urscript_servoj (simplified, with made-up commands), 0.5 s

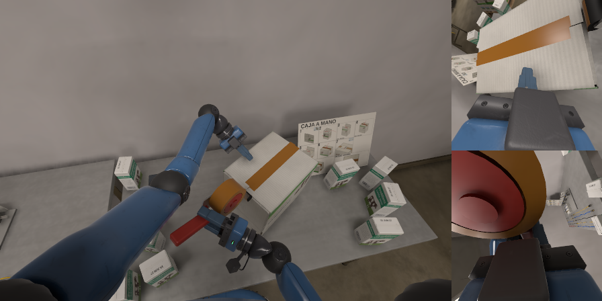R joints -30 -30 125 93 -33 17, 330 66 397, 46 88 10, -21 21 -95, 26. L joints -15 47 45 48 -99 -142, 595 -89 322, -32 -67 -67, -42 73 -53, 0. Torso joints 836. Base. Head 0 52. Camera 104 0 975, 62 0 -78, 0 -100 0
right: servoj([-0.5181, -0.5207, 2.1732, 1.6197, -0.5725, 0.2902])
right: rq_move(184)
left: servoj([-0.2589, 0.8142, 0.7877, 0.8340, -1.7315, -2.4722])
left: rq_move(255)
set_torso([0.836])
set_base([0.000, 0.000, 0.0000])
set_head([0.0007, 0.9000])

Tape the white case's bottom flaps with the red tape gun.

right: servoj([-0.5274, -0.5103, 2.0605, 1.7374, -0.5874, 0.0666])
right: rq_move(255)
left: servoj([-0.2618, 0.8157, 0.7715, 0.8254, -1.7221, -2.4740])
set_base([0.000, 0.000, 0.0001])
